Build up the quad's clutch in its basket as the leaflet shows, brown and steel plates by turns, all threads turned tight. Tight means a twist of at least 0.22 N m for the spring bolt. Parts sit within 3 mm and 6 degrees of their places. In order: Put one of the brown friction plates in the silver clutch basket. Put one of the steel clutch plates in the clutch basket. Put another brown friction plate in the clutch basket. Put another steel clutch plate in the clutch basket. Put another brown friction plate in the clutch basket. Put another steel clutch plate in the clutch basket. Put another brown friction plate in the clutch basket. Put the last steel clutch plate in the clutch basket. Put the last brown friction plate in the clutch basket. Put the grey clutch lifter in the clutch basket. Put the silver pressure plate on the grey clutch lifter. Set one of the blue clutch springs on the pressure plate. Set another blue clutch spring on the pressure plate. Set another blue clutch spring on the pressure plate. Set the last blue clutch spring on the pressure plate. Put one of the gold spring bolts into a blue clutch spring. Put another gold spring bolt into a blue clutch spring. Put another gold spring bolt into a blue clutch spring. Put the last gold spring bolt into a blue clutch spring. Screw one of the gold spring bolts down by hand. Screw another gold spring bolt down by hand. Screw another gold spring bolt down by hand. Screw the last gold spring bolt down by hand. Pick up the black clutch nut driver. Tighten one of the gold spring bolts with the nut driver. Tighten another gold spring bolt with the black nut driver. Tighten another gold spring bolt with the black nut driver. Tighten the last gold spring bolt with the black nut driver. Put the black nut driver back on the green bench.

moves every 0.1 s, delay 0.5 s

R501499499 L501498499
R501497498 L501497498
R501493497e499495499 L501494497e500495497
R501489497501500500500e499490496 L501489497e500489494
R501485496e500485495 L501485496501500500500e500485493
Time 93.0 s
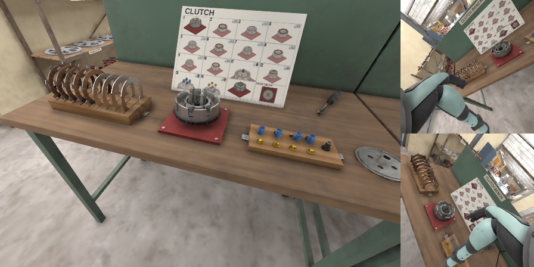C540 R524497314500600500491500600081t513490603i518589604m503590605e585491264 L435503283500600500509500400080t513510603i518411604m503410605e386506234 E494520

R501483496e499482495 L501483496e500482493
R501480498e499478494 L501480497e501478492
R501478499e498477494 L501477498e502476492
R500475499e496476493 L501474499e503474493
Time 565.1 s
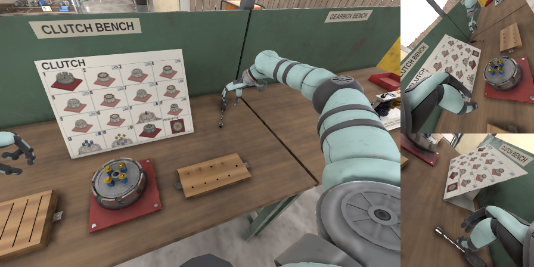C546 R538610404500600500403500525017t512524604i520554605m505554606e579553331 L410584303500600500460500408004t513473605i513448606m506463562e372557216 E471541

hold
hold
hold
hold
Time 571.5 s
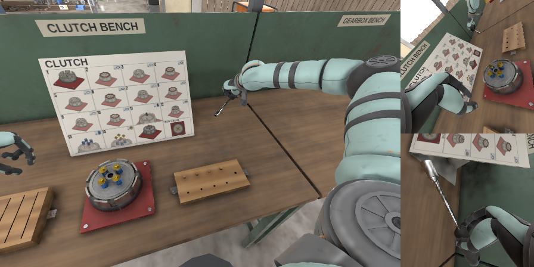C546 R541604411535584542422500563020t512521605i521554606m505553605e589540326 L410584303501600500460500408004t513473605i513448606m506463562e373557216 E471541

R499504483499518500500
R499507483500518500500
R499511483501518500500
R499515482500517500500
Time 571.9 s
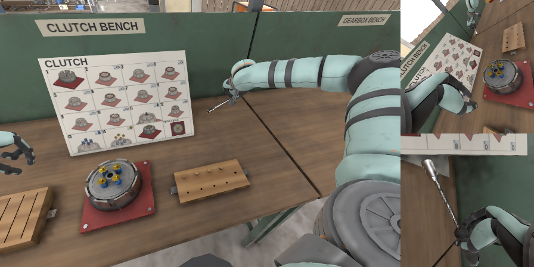C546 R541601405545584532443500582020t512521605i521554606m505553605e588537326 L410584303501600500460500408004t513473605i513448606m506463562e373557216 E471541

R499519483500516500500
R500521484500514500500
R500513490
R500503496500502500500
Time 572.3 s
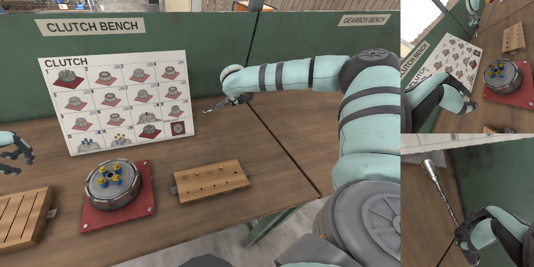C546 R541604397551584518467500594020t512521605i521554606m505553605e584538328 L410584303501600500460501408004t513473605i513448606m506463562e373557216 E471541

hold
hold
Rt503519494i498489496
hold
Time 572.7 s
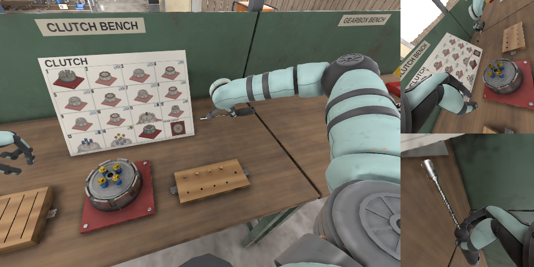C546 R541613390554584507488499599020t512521605i521554606m505553605e579541331 L410584303501600500460501408004t513473605i513448606m506463562e373557216 E471541

B500503498
B500512491
R499497498 B501524481
R496495496500500500500 B502536471
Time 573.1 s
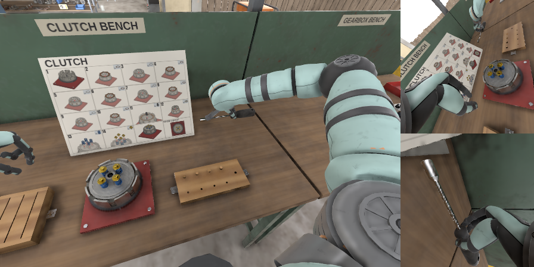C546 R541613390555584506489499599020t512521605i521554606m505553605e578542331 L410584303501600500460501408004t513473605i513448606m506463562e373557216 E471541

B503546463
B503554457
B503559453
B504561451
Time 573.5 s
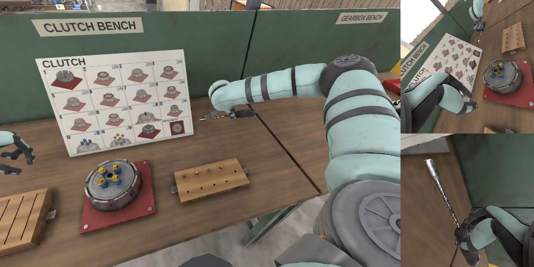C546 R540614390554584506489500599020t513521604i520554606m505553605e576542331 L410584303500600500460500408004t513473605i513448606m506463562e372557214 E471541

B504561451
B504558453
B503552458
B503545464
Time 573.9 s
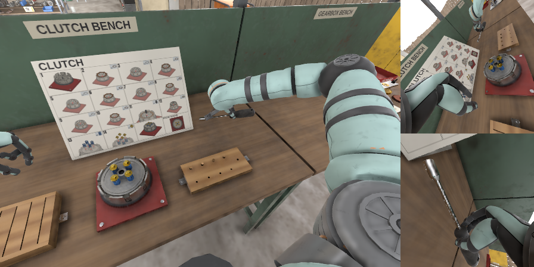C546 R540613390554584506489500599020t513521604i520554606m505553605e578542334 L410584303501600500460501408004t513473605i513448606m506463562e376557215 E471541

B502535472
B501523482
B500510492
hold
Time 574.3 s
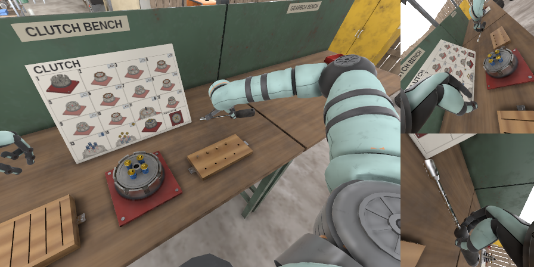C545 R541613391554584506489500599020t513521604i520554606m505553605e579542334 L411584303501600500460501408004t513473605i513448606m506463562e376557216 E471541

hold
hold
hold
hold
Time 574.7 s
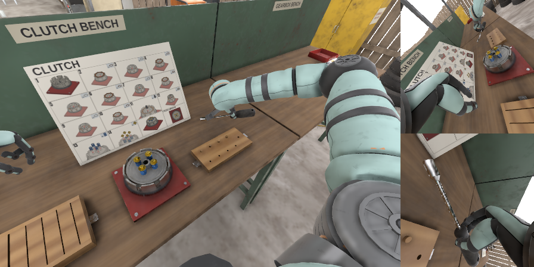C545 R542613391555583506489500599020t513521604i520554605m505553605e580542332 L411584304501600501460501408004t513473605i513448606m506463562e375557217 E471541

R495502505
R493508515
R490514522500499500500
R488518525
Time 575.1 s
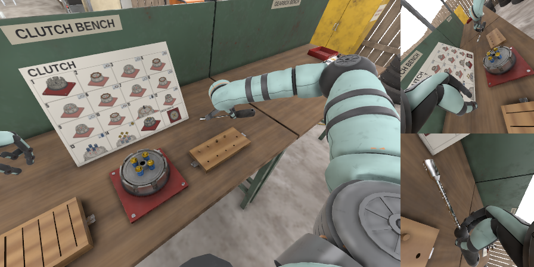C546 R540614390554584506489500599020t513521604i520554605m505553605e577542330 L410584303500600500460500408004t513473605i513448606m506463562e372557215 E471541

R488521525
R489522522
R491522515
R494519510
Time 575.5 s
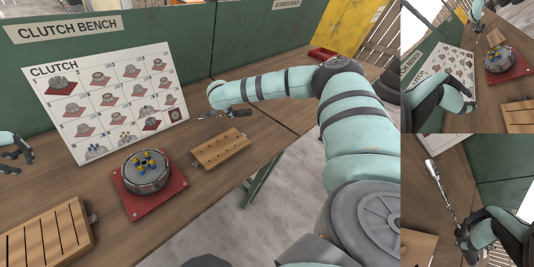C546 R539616395554584506489500599020t513521604i520554605m505553605e575544333 L410584303501600500460501408004t513473605i513448606m506463562e373557216 E471541

R497515505
R499511502
R500507500501499500500
R500505499
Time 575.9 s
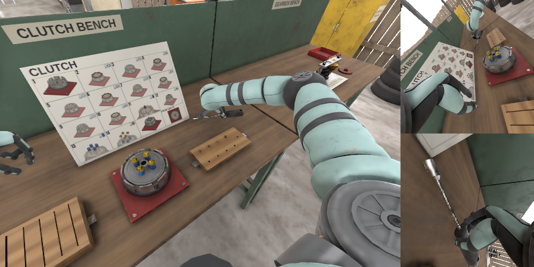C546 R533627405555584506489501599020t513521604i520554605m505553605e564553335 L411584303501600500460500408004t513473605i513448606m506463562e373557216 E471541

R501502499
hold
hold
hold
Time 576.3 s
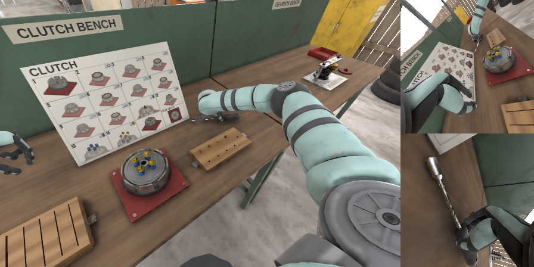C546 R532634408555584506488500599020t513521604i520554605m505553605e559559336 L411584303501600500460501408004t513473605i513448606m506463562e373557216 E471541

hold
R502499499
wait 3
Rt501510498i499494498m500496498
Rt501500500i500500501m500499500
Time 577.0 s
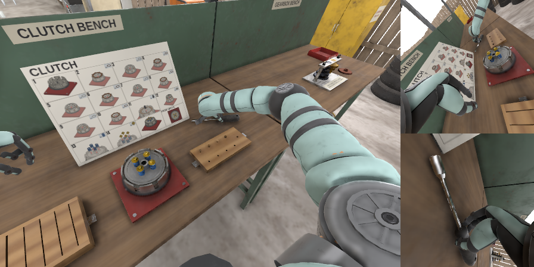C546 R532635408555583507488500599020t513521604i520554605m505553605e558561336 L411584303501600500460501408004t513473605i513448606m506463562e373557216 E471541

Rt500499500i500501500m500501500
Rt500499500i500502500m500502500
Rt500499500i500502500m500503500
Rt500498500i500503500m500503500
Rt500493500i500509500m500510500
Rt500491500i500512500m500513500
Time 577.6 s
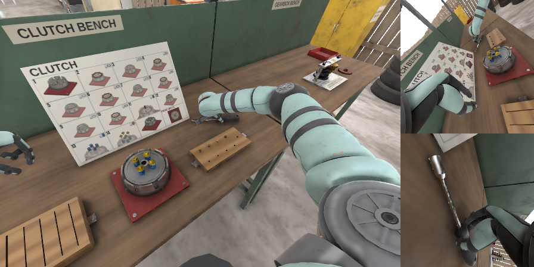C546 R533635408555583507488500599022t513519605i520555606m505553605e558561336 L411584303501600500460501408004t513473605i513448606m506463562e373557216 E471541

Rt500494500
hold
hold
hold
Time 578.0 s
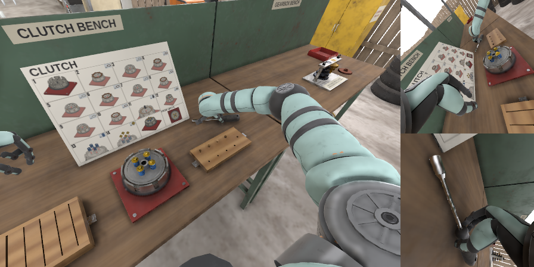C546 R533635408555583507488500599026t513518605i520557606m505556605e558561336 L411584303501600500460501408004t513473605i513448606m506463562e373557216 E471541

R499494498
R497486498
R497480498e499488501
R496478498
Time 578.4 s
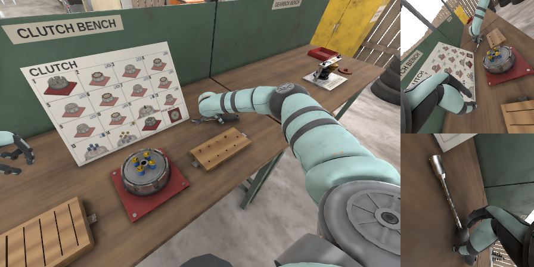C546 R533635408555583507488500599046t513510605i521569606m505568605e558561336 L411584303501600500460501408004t513473605i513448606m506463562e373557216 E471541

R498478499499500504500
R503479499499500509500
R510482500498500514500t500498500i499502500m500502500
R518486501497500521500
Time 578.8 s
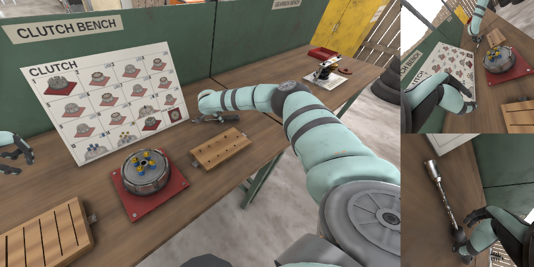C546 R532632408555583507488499599046t513510605i521569606m505569605e559559336 L411584303501600500460501408004t513473605i513448606m506463562e373557216 E471541

R524490502496500527500
R528493502496500529500
R529497502496500529500
R529501502496500530500
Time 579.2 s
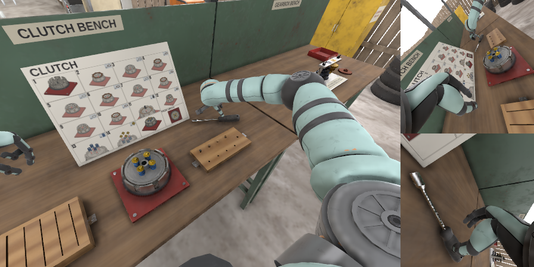C546 R532623408546588506488499599046t513510605i520569606m505569605e563553336 L411584303501600500460501408004t513473605i513448606m506463562e373557216 E471541

R527505502497500529500
R523508503497500527500
R516508502498500520500
R508505500500500510500
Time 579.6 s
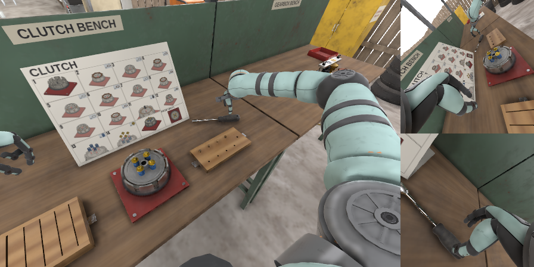C546 R540620409509600500488501599050t513508605i520571606m505570605e580549331 L410584303501600500460501408004t513473605i513448606m506463562e373557216 E471541

R502502499
R499500498
R499499498
hold
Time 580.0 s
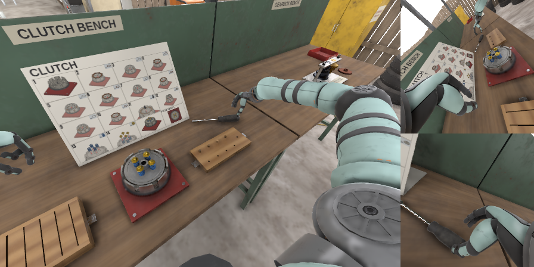C546 R550623410468595495487501599050t513508605i520571606m505570605e591555325 L410584303501600500460501408004t513473605i513448606m506463562e373557216 E471541

hold
hold
hold
hold
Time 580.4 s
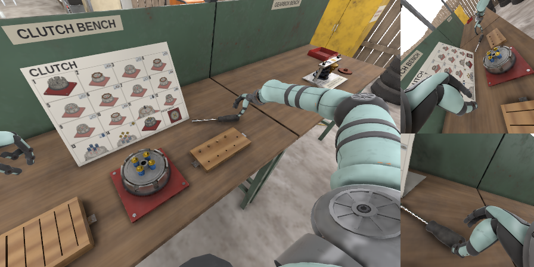C546 R551624411463593495487500599050t513508605i520571606m505570605e593558324 L410584303501600500460501408004t513473605i513448606m506463562e373557216 E471541

R498498498
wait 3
R497504498500501500500
R494511497
R493514497
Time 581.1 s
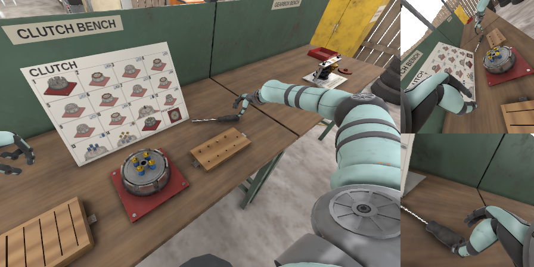C546 R550625410463593495487500599050t513508605i520571606m505570605e593558324 L410584303501600500460500408004t513473605i513448606m506463562e373557216 E471541

R494513497
R494513497500501500500
R494512497
R496507497
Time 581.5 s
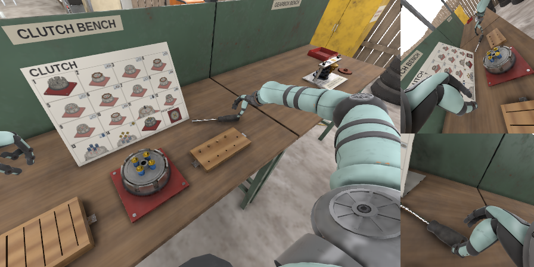C546 R549627410463593496488500599050t513508605i520571606m505570605e592559324 L410584303500600500460501408004t513473605i513448606m506463562e373557216 E471541

hold
hold
Rt500503500i500499500m500497500
Rt500505500i500497500m500495500
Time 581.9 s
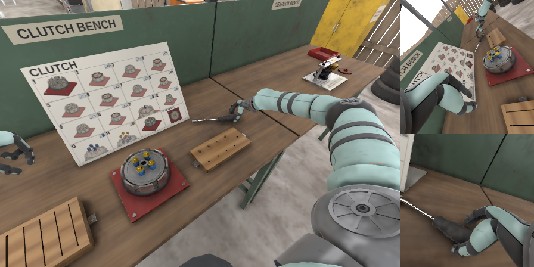C546 R547633409463593496489500599050t513508605i520571606m505570605e590562325 L410584303501600500460501408004t513473605i513448606m506463562e373557216 E471541

R500498499m500495500
Rt500505500i500496500m500495500
Rt500504500i500495500m500495500
Rt500504500m500495500
Rt500504500i500494500m500495500
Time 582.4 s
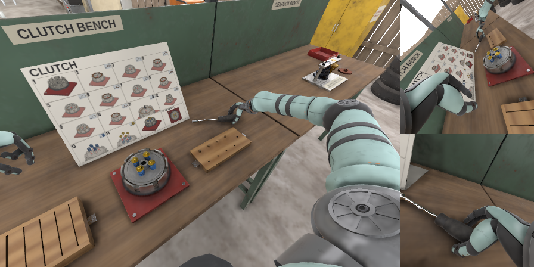C546 R546635409463593496489500599048t513509605i520570606m505569605e589563325 L410584303501600500460501408004t513473605i513448606m506463562e373557216 E471541

Rt500504500i500493500m500495500
Rt500504500i500493500m500495500
Rt500499500i500493500m500500499
Rt500503499i500497499m500499499
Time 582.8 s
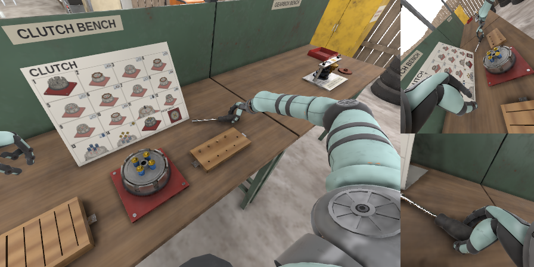C546 R546635409463593496489500599037t513515605i520565606m505563605e589564325 L410584303501600500460501408004t513473605i513448606m506463562e373557216 E471541

Rt500508499i500497499m500497499
R500496499t500510498
R499489499500500499500i500497499
R497479498t501507499e500482502
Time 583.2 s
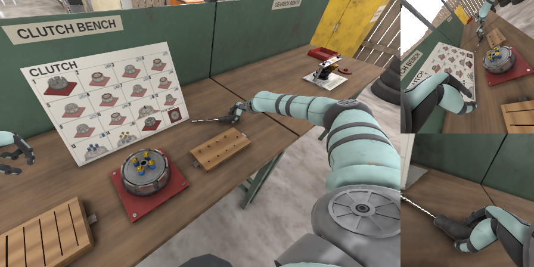C546 R546635409463593496489500599030t513516605i520559606m505559606e589564325 L410584303501600500460501408004t513473605i513448606m506463562e373557216 E471541

R495470498501500497500i500496499m500496499e500475502
R493463498501500495500
R491459497501500494500
R489457497500500494500
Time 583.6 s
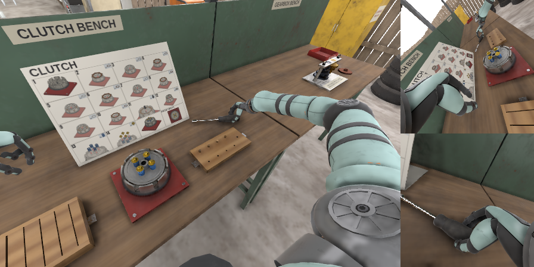C546 R546634409463593496489500599029t513517605i520558606m505559605e590563325 L410584303501600500460500408004t513473605i513448606m506463562e373557216 E471541

R488456497500500494500
R489457497501500493500
R489461497501500494500
R489464498500500495500
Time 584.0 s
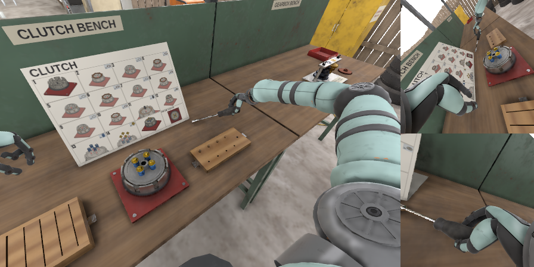C546 R544621409468595497489500599028t513517605i520558606m505559605e590553326 L410584303501600500460500408004t513473605i513448606m506463562e373557216 E471541

R488469498500500495500
R488472497501500495500
R489473497501500496500
R489473497500500496500
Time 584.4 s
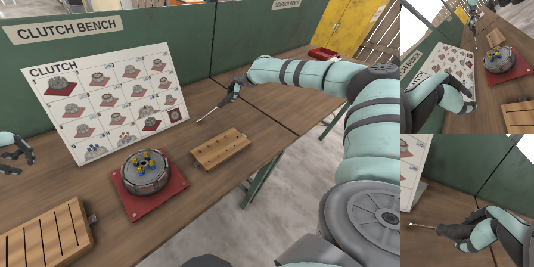C546 R539603409478598498489500599028t513518605i520558606m505558605e590543325 L410584303501600500460500408004t513473605i513448606m506463562e373557216 E471541

R489473497500500496500e488489504
R489475497500500496500e489489502
R493484498
hold
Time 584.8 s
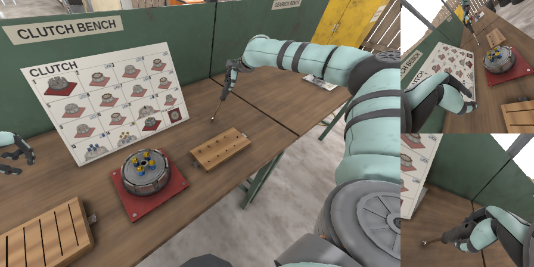C546 R534590408486599499489500599027t513518605i521558606m505558605e588538325 L410584303501600500460500408004t513473605i513448606m506463562e373557216 E471541

hold
R501498498
Rt501508499i499495499
Rt501510498i499494499m500497499 L502499500504503499500
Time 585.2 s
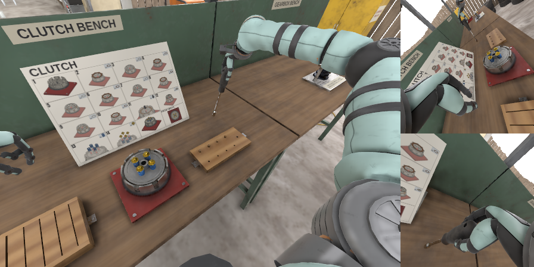C546 R530580407491600499489500599027t513518605i521558606m505558605e584533326 L410584303501600500460500408004t513473605i513448606m506463562e373557216 E471541

R499496498501499500500m500496499 L503499502508506498500
R497488496501496500500t501511498i499493499m500495499 L506499505511508497500
R495479493500492499500 L508499508512510496500
R491472488500488499500 L510500511513510496500
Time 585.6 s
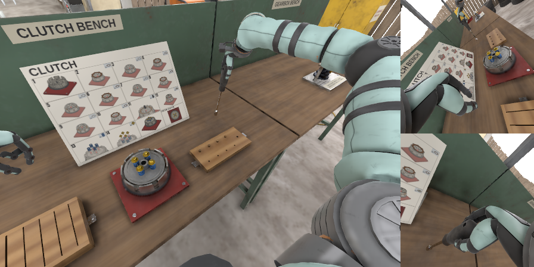C546 R530579407491600499489500599027t513518605i521558606m505558605e584532326 L410584303501600500460500408004t513473605i513448606m506463562e373557216 E471541

R487469484501485500500 L511501513514510496500
R483470480501483500500 L513501514515511496500
R480474476501482500500 L514501515514511496500
R477478474500482500500 L514502516514510496500
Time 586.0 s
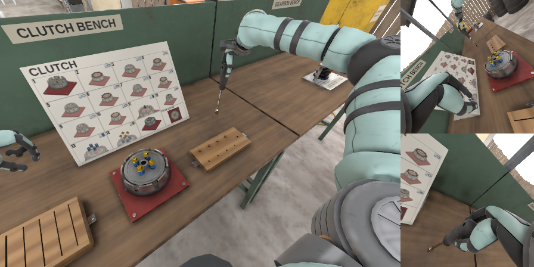C546 R529576406492600499485500599026t513518605i520558606m505557605e584532326 L413584306505599513452513413004t513473605i513448606m506463562e373561214 E471541

R476481473500483499500 L515502517514510496500
R475484472501483499500 L515503518514511496500
R475485471500482500500 L516505519514511496500
R474487469500482500500e494494501 L517506520514510496500
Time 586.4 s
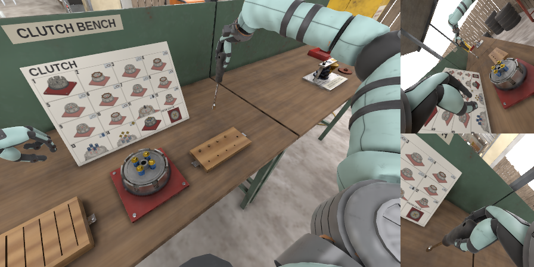C546 R522564399493600499462499593026t513518605i520558606m506557605e585529325 L418585313514594532440534428004t513473605i513448606m506463562e375571216 E471541

R474489469500483500500 L518506521514509496500
R474490469500483500500 L517508521512509497500
R473491469500482500500 L516509519510508497500
R472492469500482500500 L510504511507504498500
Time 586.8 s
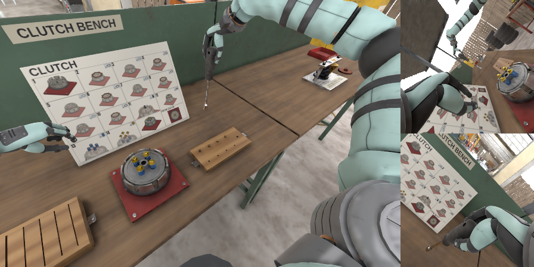C546 R512557388495600498439498579026t513518605i520558606m506557605e585527324 L425586322527584547432551447004t513473605i513448606m506463562e381583223 E471541

R472493468501482500500 L503500503
R473493468501483500500
R473494468500483500500 L500498497
R473495468500482500500
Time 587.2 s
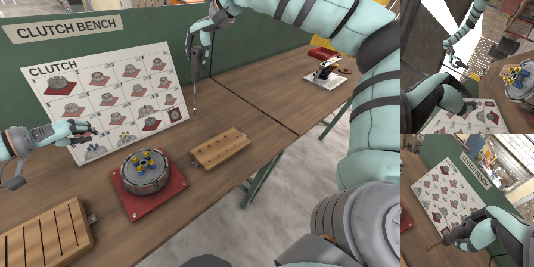C546 R500553374496600498420498560026t513518605i520558606m506557605e583525324 L433590332539572557429563468004t513473605i513448606m506463562e391595232 E471541

R473497469501482500500t502510498m500496498
R473497470501483500500e478497506
R474498470500483499500
R475499470500482499500
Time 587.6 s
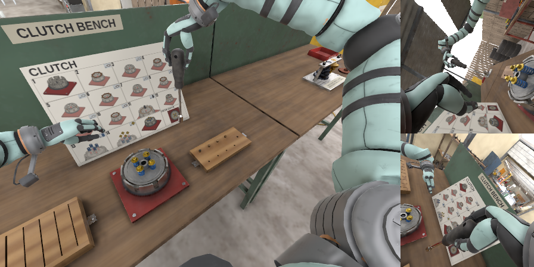C546 R488550361497600498407498536026t513518605i520558606m506557605e578524326 L435590334541569559429565473004t513473605i513448606m506463562e395597235 E471541

R476500471501482500500
R477500474501483500500
R479501475500483500500
R481503477500483500500
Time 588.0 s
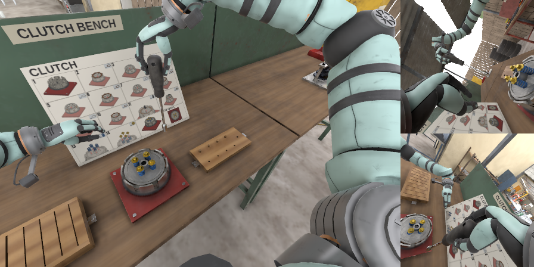C546 R476550348498600498400498510026t514518605i520558606m506557605e570524329 L435591334541569559429565472004t513473605i513448606m506463562e395598235 E471541

R483504480501484500500
R487506483501485500500
R491507487500486500500
R496505493500491500500
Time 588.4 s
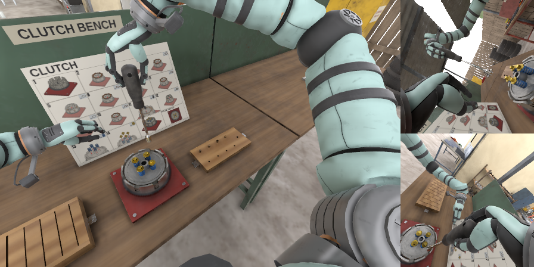C546 R465551336500600499402500482026t514518605i520558606m506557605e559525332 L435591334541569559429565472004t513473605i513448606m506463562e395598235 E471541

R499503497
hold
R502499499
hold
